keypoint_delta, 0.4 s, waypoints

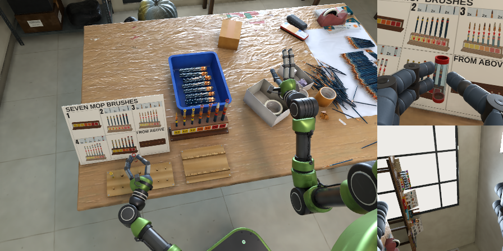R 393 752 763, -17 -26 95, 4 -97 -26, 126, tips 0 -75 146, 12 74 147, -12 74 147. L -194 1018 451, -33 0 95, 95 0 33, 13, tips 0 16 145, 12 -14 147, -12 -14 147. Base. Camera 1912, 3 85 52, 100 -3 0

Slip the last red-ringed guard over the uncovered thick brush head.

R500500500500500500500500500t500500500i500500500m500500500 L638444568494499497517499506t500494498i500505498m500505498 B500500500
